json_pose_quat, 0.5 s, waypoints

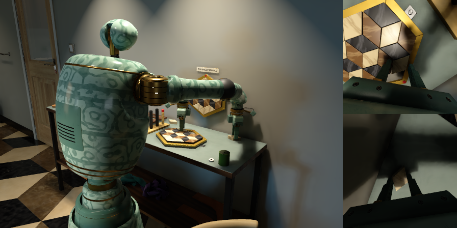R 650 -312 786, 0 1 -100, -78 -63 0, 37. L 529 -41 800, -1 0 -100, 87 50 0, 45. Base. Camera -583 -883 1305, 74 61 -29, 64 -77 0
{"right": {"position": [0.650, -0.312, 0.786], "rotation": [0.003, -0.902, 0.431, 0.001], "gripper": 0.037}, "left": {"position": [0.529, -0.041, 0.800], "rotation": [0.003, -0.500, -0.866, 0.001], "gripper": 0.045}, "base": [0.000, 0.000, 0.000]}

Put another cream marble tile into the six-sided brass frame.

{"right": {"position": [0.645, -0.305, 0.802], "rotation": [0.003, -0.902, 0.431, 0.000], "gripper": 0.029}, "left": {"position": [0.537, -0.029, 0.809], "gripper": 0.056}}
